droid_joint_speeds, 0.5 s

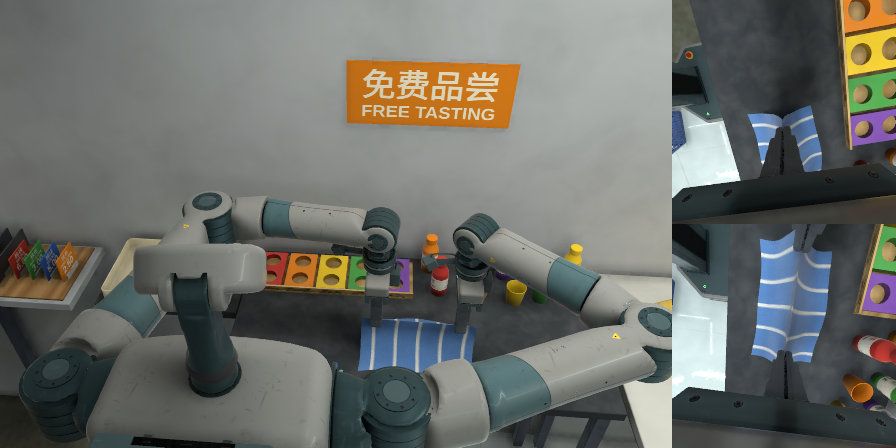R joints 90 72 -88 124 -90 91 -37, 473 -395 80, 0 0 -100, 100 -3 0, 2. L joints 90 -11 -89 87 89 -91 6, 478 -211 79, 0 0 -100, 100 -3 0, 2. Torso joints 619. Base. Camera -409 -211 1076, 77 7 -63, 8 -100 -1

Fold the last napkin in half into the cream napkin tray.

[0.26, -0.08, 0.08, -0.06, 0.25, 0.22, 0.05, 1.00, 0.19, 0.03, 0.15, -0.02, 0.18, -0.13, -0.03, 0.97, -0.001, 0.000, 0.000, 0.000]
